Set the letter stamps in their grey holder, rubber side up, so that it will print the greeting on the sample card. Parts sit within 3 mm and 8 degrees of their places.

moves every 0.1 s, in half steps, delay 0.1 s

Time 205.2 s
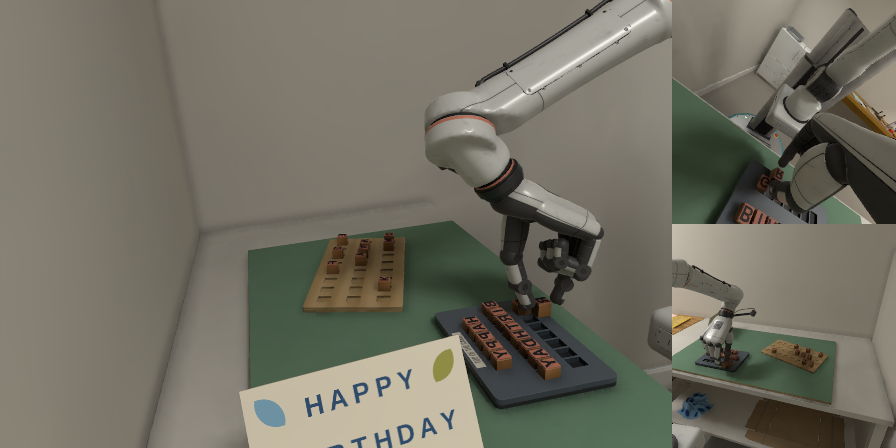C519 R570591415502600494599499516017t521539677i522591678m510564591r486560581l468558574e633490420

R484486496507498499500l502497505
R479482497510498499500t500502500m499501505r500500503l501498504
R482486499508498498500m500500503l501498504
R489494499505500498500m500500503r500500503
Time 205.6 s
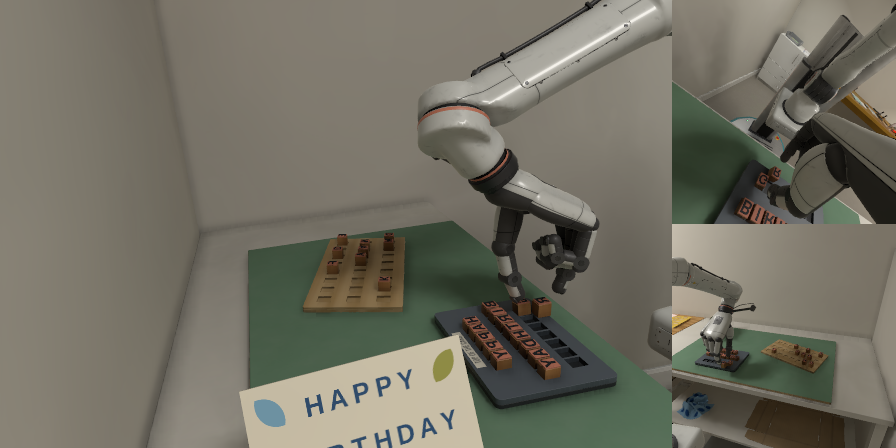C519 R568588414502600497599498517026t521533677i522600678m509562602r486558587l470556579e630491419

Rr500500503l500500502
R500500500502500501500m500500502r500500503l500501502
Rr500500503
Rr500499502
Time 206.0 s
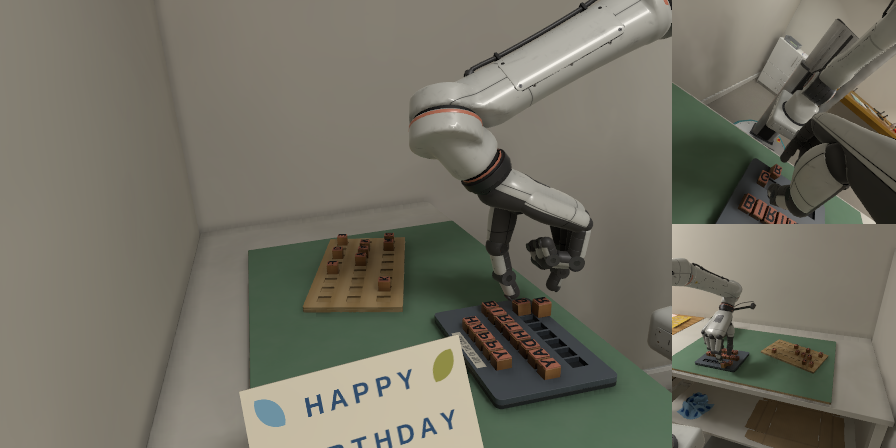C519 R566587414504600501598496517025t521534677i522600678m509562604r486558592l470555583e628492418

hold
hold
R512508502t500505500i500494500
R523518504500502500500
R521522503t500505500i500494500
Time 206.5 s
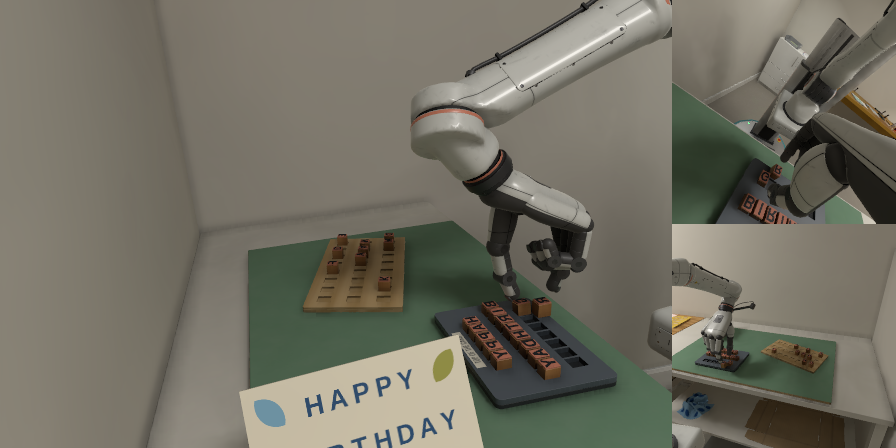C519 R566588414503600501598497517024t522535677i522599678m509561605r486557594l470555584e629492418

R512522502t500504500i500493500
R508518502t500504500i500493500
R503512502t500504500i500493500
Rt500504500i500493500
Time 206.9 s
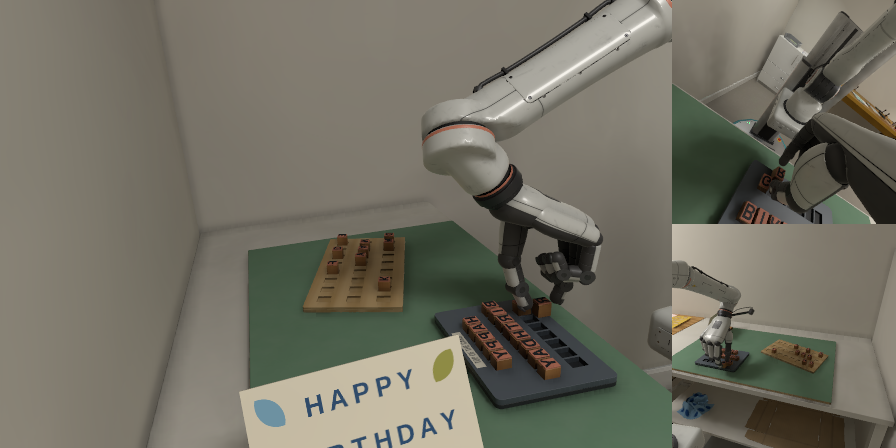C519 R569593415503600501599496517013t521541677i522590679m509562605r486557594l470555584e630491418

R502502501t501504500i501493500
Rt501505500i501493500
Rt501501500i500497499
Rt502508498i501491497m500500498r500501499l501500499
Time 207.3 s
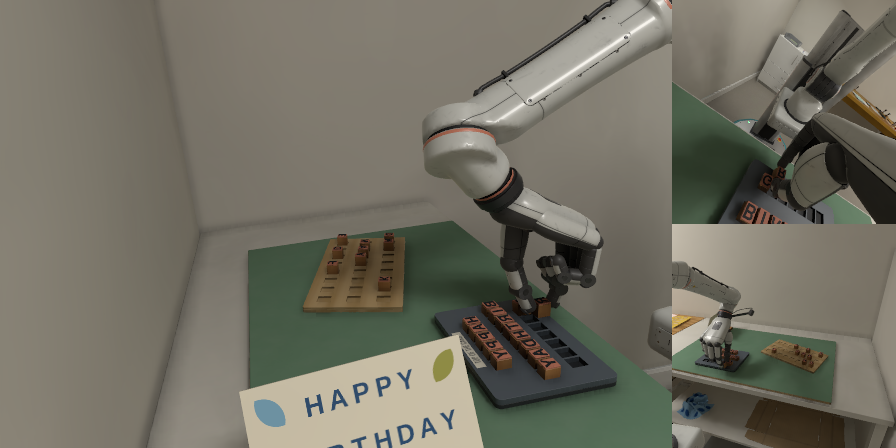C519 R570594415503600501599497517007t520544677i522584679m509562605r486557594l470555584e630491418

Rt502513496i502486495m500499495r500500496l501501496
R501492503t502510497i501491497
R502484501m500500495r500500496l501501496
R498468499503500504500m500500495r500500496l501501497
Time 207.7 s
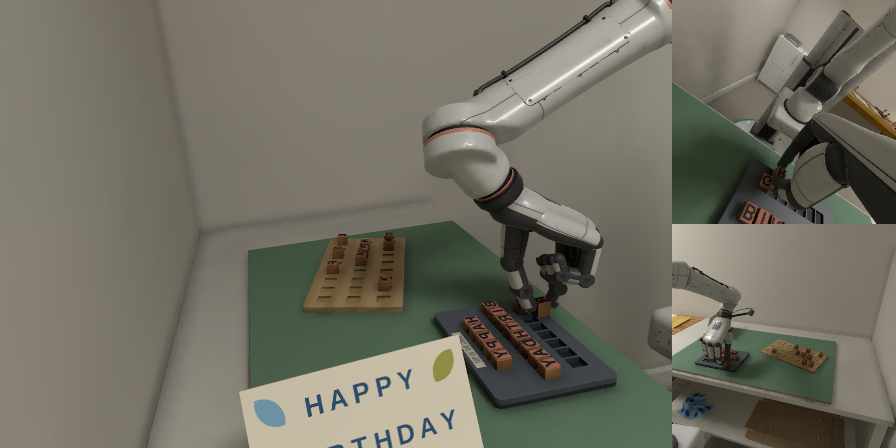C519 R570593415503600501599496517005t520545677i522582678m509561602r486557591l470556582e630491418

R496458495505500507500r500500496l501501497
R492464489511500513500t501509498m500500496r500501496l500501497
R488482484516500516500t502511498i502490497m500500496r500501496l500501497
R486498483518498517500t501509498i501492497m500500496r499501496l500501497
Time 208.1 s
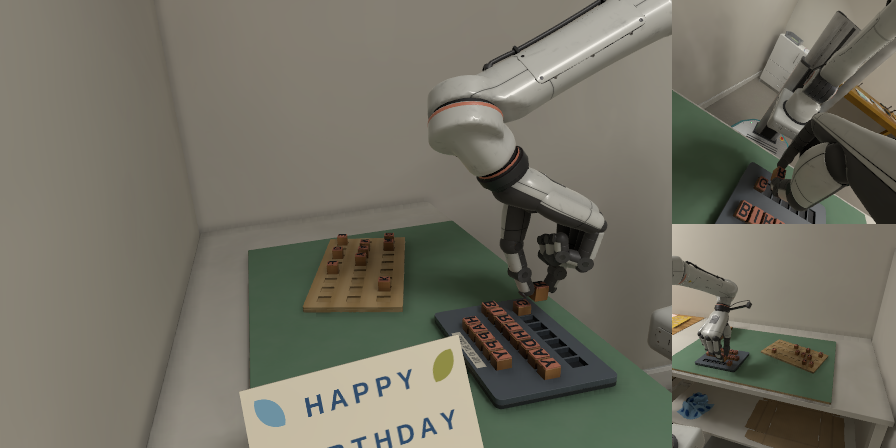C519 R568586414498600505599501517006t521545676i522582678m509562596r486557586l470557577e634490418

R489508487516498516500m500500496r499501496l500501497
R495510493509500512500t501511497i501490497m500501496l500501497
R497508496503500506500t501513496i502488496r500502498
Rt501514496i502486496m500502498r500502498l500501499
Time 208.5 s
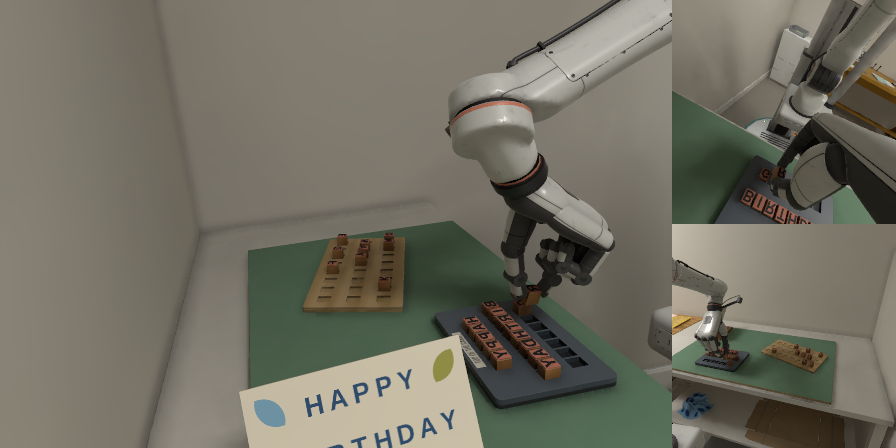C519 R565587412487598517598510518006t521545677i522582678m509562592r486558581l469559573e636489416

Rt501508498i502491498m500501498
Rr499502499
Ri501491497
hold
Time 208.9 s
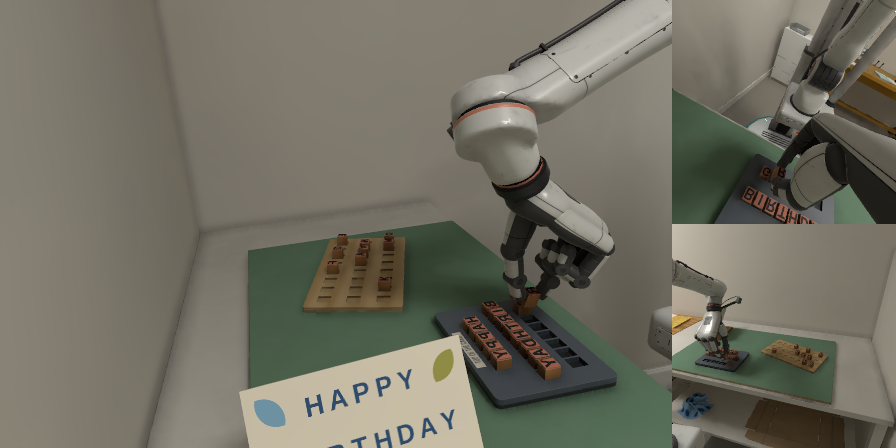C519 R565588411486598517598511518007t521545676i523582679m509564589r486560580l469560572e636489416

hold
R503512504500504500500
R503524504500506500500
R503524504t501510497
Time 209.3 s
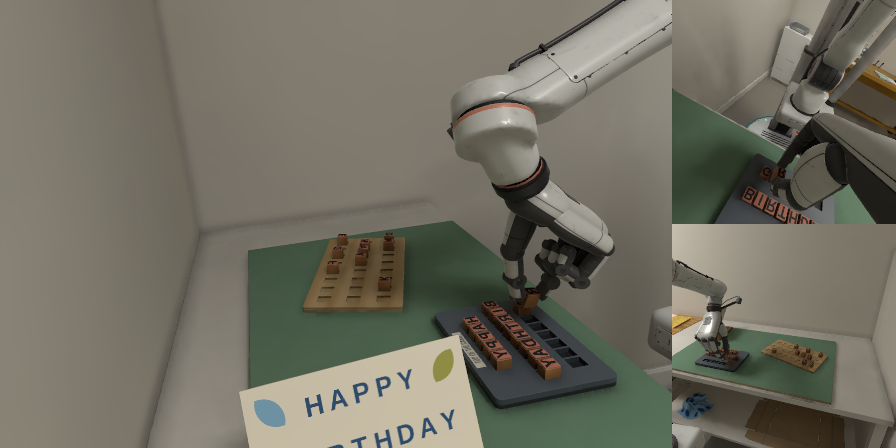C519 R565588412486598517598511517007t521545677i522582678m509564589r485561580l469560572e636490416

R502518501t501512497i502489496
R502512501t501514496i502487495
R502508501t501508498i502492497
R505504498i501492498
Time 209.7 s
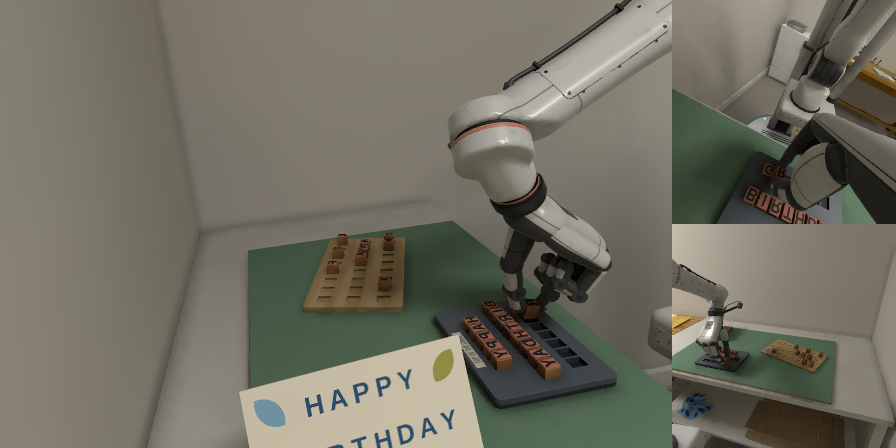C519 R565593412487598518598510516006t521545676i523582678m509564589r485561580l469560572e634490415

R509502496498500499500
R503500502488500489500
R494502510478500478500
R490504515472500476500t501511497i502489496
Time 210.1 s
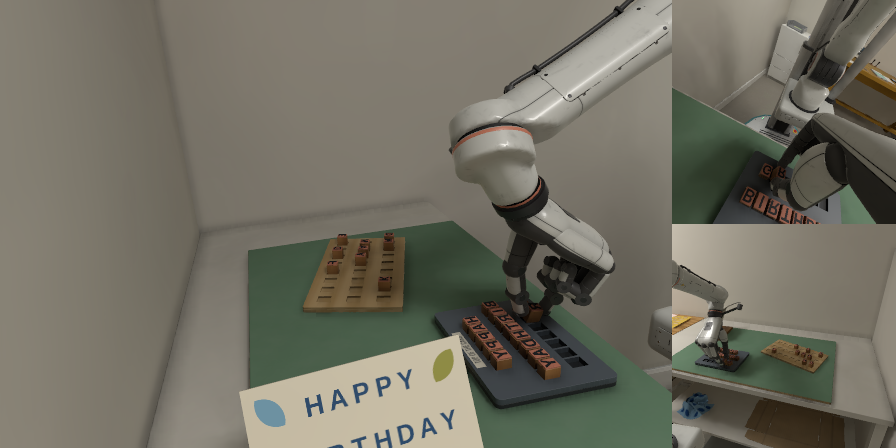C519 R566594411490598514598508515007t521545676i522582678m509564588r485561580l469560572e633490416

R491504516471500477500t500512497i502487496
R494502510t501514496i503486495
R497500505497500496500t501516496i503484495
Rt502518495i503482494
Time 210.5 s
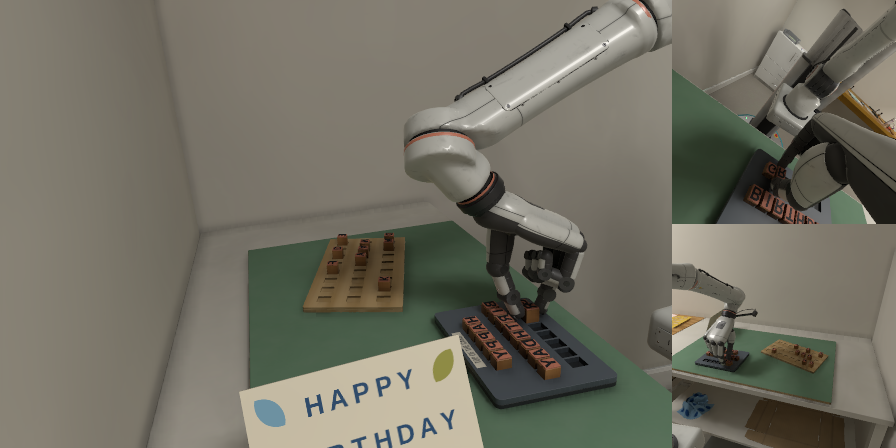C519 R565595413505600496599496515006t520545676i523582678m509564588r485561580l469560572e625494418

Rt501512497i501488496
Rt501508498i501491497
hold
R502500501t501506499i501493498
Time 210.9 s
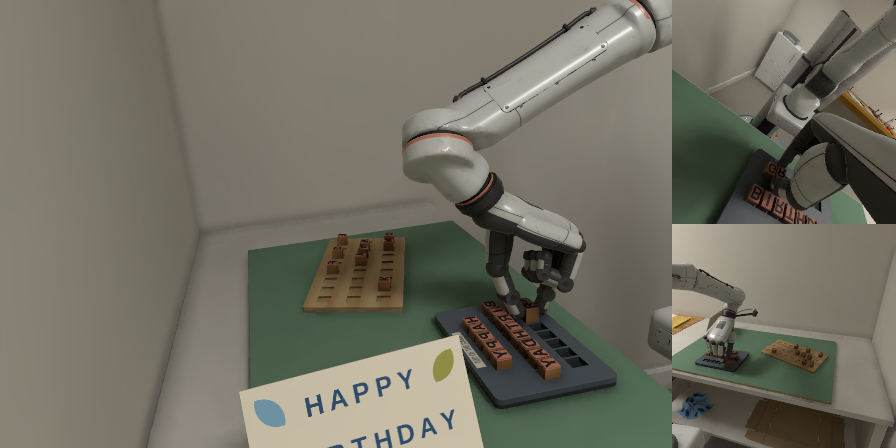C519 R564595413505600497599496515006t520545676i523582678m509564588r485561580l469560572e624494418

Rt500502499i500498499
Rt500500499i500501500
Rt500499500i500501500
Rt500499500i500502500
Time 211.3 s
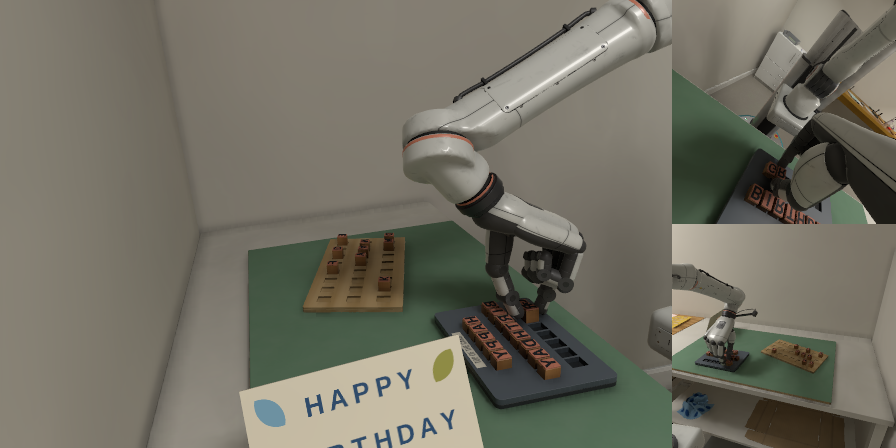C519 R564595413505600497599496515007t520544676i523583678m509564588r485561580l469560572e624494418

R502496501t500498500i499502500
R503494502t501495500i499507500m500499502r500499502l500499502
R504482500t501490500i499513499m500500503r500500505l500500504
R505472503502498501500t501490500i499513499m500498510r500499506l500498505
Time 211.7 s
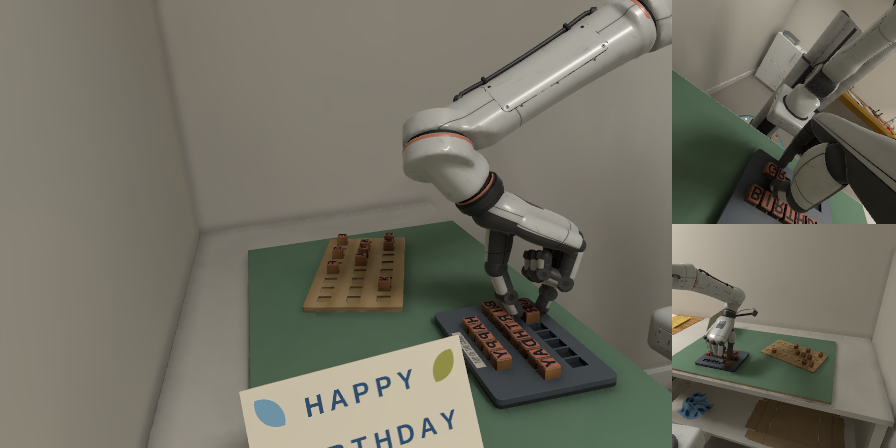C519 R565594413505600497599496515012t520542676i522586679m509563589r485561580l469560573e625494418

R501472507502492501500t500495500m500499507r501495506l501497508
R490480517500480500500m499499511r501496506l501498505
R470480538501454498500t500501500r500499506l501500504
R451476560503430499500m500500507r500501505l501500502
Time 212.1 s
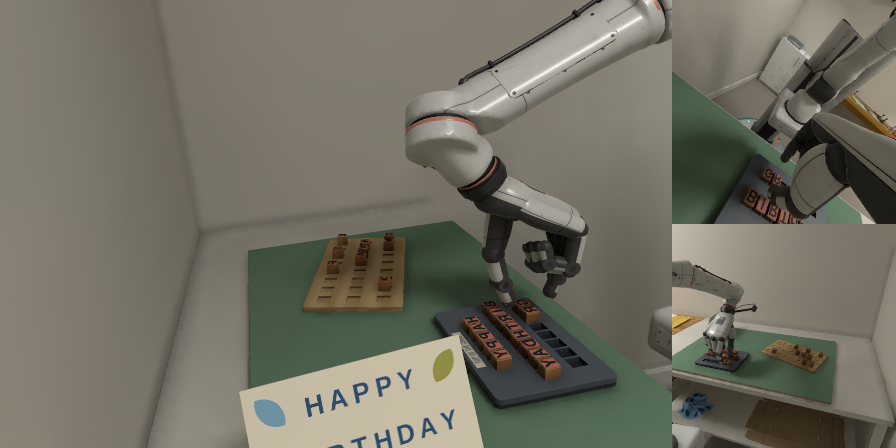C519 R564589415504600497597496522026t521533676i521599678m509562598r486556588l469556581e627493418

R440482572502414501500r500500503l500500502
R437494577503408502500r500500502
R434498582505404503500l500499501
R437496580504406505500l501499501
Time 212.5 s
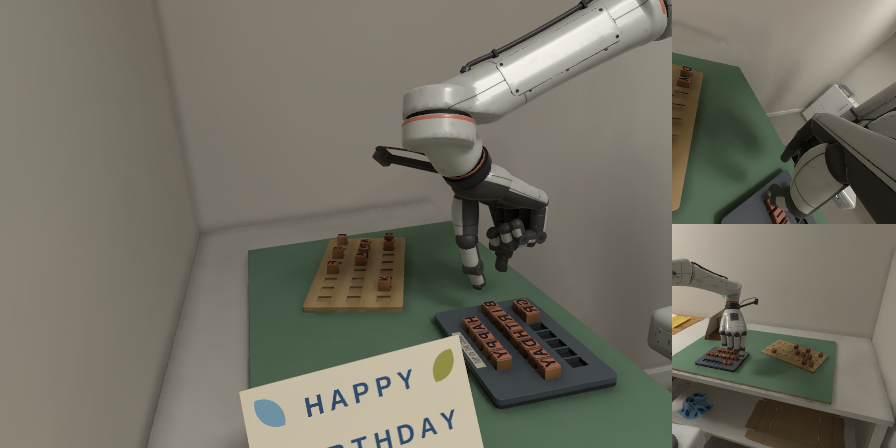C519 R552586429506600500568496574025t521534676i521600678m509561605r486557593l469557583e627493417

R438496578502408505500
R441496573502412505500l501499501
R444496572503414506500
R445496570501416507500
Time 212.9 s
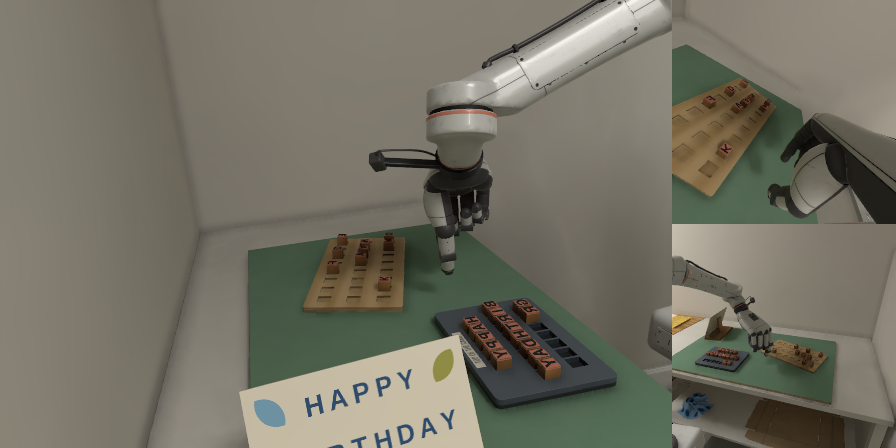C519 R540586445504600502514497599025t521534676i521600678m509561605r486557593l470556584e636489421

R446496568501418507500
R447496567501422507500
R452496562501426507500
R462494552501440507500
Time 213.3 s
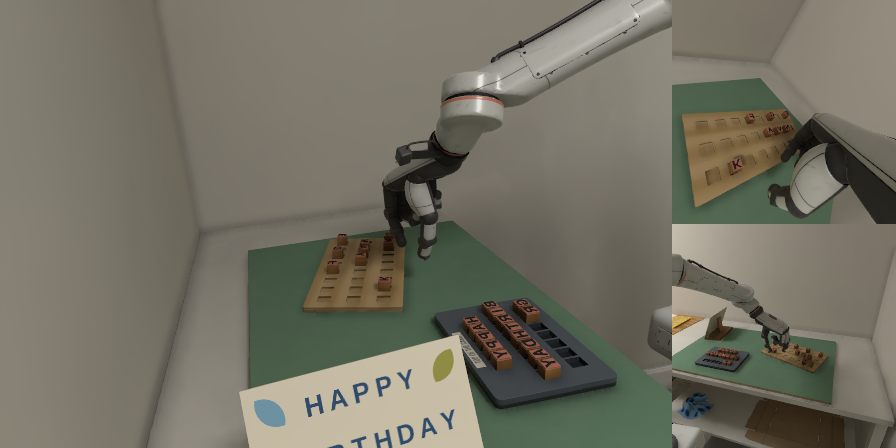C519 R526587461502600503447499585025t521534676i521600678m509561605r486557594l470555585e644487425

R473494540501458507500
R476496535501464507500
R477496533499466506500
R477496533500466504500
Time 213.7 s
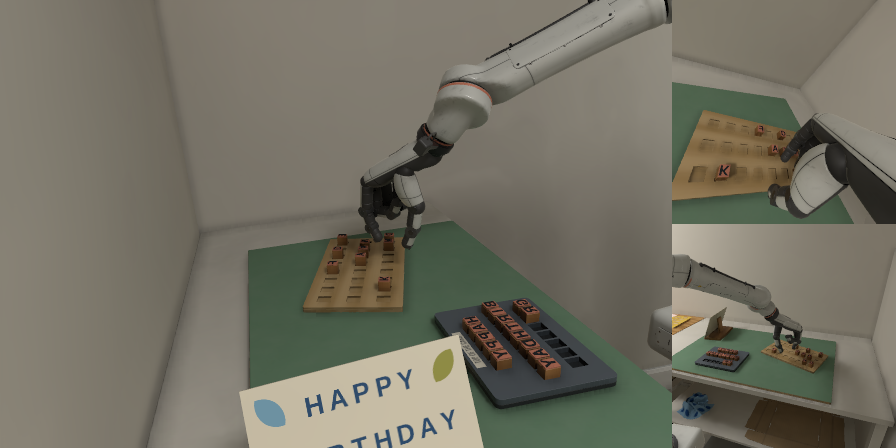C519 R519586470499600503419498559025t521534676i521600678m509561605r486557594l470555585e643487429

R477500533500466504500
R477504533498466503500
R477508533498468503500
R476508530498468503500
